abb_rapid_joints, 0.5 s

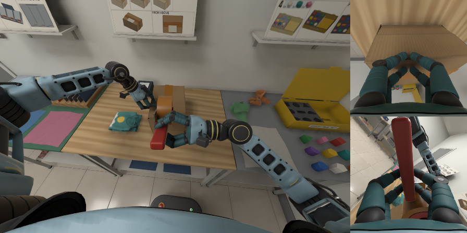R joints 20 37 -40 133 101 -41 -10, 313 70 338, -5 100 -2, 59 5 81, 15, tips 18 -17 130, 19 14 131, -19 17 131, -19 -14 130. L joints 94 53 -101 95 -77 60 44, 539 176 203, 17 -38 -91, 98 14 13, 4, tips 18 10 131, 19 -10 131, -19 -10 131, -19 10 131. Torso joints 767. Base. Head 6 52. Camera 125 8 641, 62 6 -78, 10 -99 0
T_ROB_R: MoveAbsJ [20.4,37.2,-40.2,133.0,100.5,-41.0,-10.1], vmax, fine, tool0;
T_ROB_R: g_MoveTo 15.2;
T_ROB_R: Set_thumb [18.4,-17.1,130.5];
T_ROB_R: Set_index [18.6,14.3,130.5];
T_ROB_R: Set_middle [-18.6,17.2,130.6];
T_ROB_R: Set_ring [-18.6,-14.1,130.2];
T_ROB_L: MoveAbsJ [94.0,53.2,-100.8,95.0,-77.0,59.9,44.4], vmax, fine, tool0;
T_ROB_L: g_MoveTo 3.6;
T_ROB_L: Set_thumb [18.4,10.0,130.9];
T_ROB_L: Set_index [18.6,-9.8,131.1];
T_ROB_L: Set_middle [-18.6,-10.1,130.8];
T_ROB_L: Set_ring [-18.6,9.9,131.1];
Set_torso [766.9];
Set_base [0.0,0.0,0.0];
Set_head [5.8,51.6];

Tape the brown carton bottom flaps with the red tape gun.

T_ROB_R: MoveAbsJ [20.0,37.2,-40.4,132.6,100.9,-41.1,-10.1], vmax, fine, tool0;
T_ROB_R: g_MoveTo 0.1;
T_ROB_R: Set_thumb [19.2,7.9,118.6];
T_ROB_R: Set_index [17.6,-20.9,108.3];
T_ROB_R: Set_middle [-19.6,-23.2,104.5];
T_ROB_R: Set_ring [-19.6,19.9,107.2];
T_ROB_L: MoveAbsJ [93.8,52.6,-101.1,94.5,-77.4,59.8,44.5], vmax, fine, tool0;
T_ROB_L: g_MoveTo 4.0;
T_ROB_L: Set_thumb [18.3,10.1,130.9];
T_ROB_L: Set_index [18.6,-10.1,131.2];
T_ROB_L: Set_middle [-18.6,-13.9,133.6];
T_ROB_L: Set_ring [-18.6,10.0,131.5];
